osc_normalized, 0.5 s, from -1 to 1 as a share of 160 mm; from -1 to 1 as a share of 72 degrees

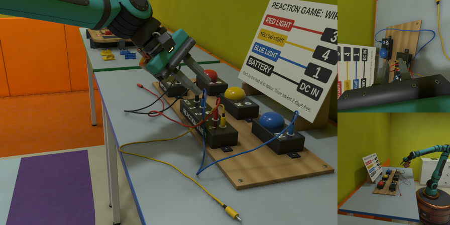R 568 11 175, 64 -34 -69, -77 -22 -60, 26. Camera 174 -626 418, 41 83 -39, 90 -44 1

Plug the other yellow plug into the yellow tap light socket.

[-0.113, -0.287, -0.045, 0.260, -0.200, -0.422, 0.53]
